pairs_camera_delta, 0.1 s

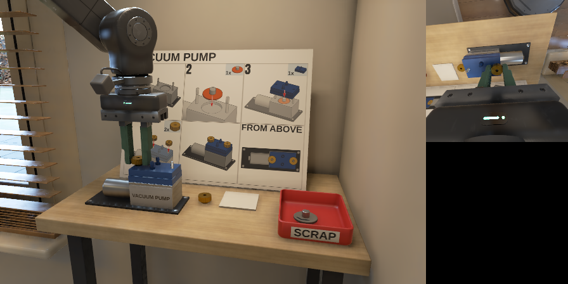R -142 29 598, 1 97 26, -97 -5 22, 24. Camera 273, 0 -97 -26

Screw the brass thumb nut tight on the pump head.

position x=+0 y=+0 z=+0 rotation rx=+0.0 ry=+1.6 rz=+0.5 grip=+15
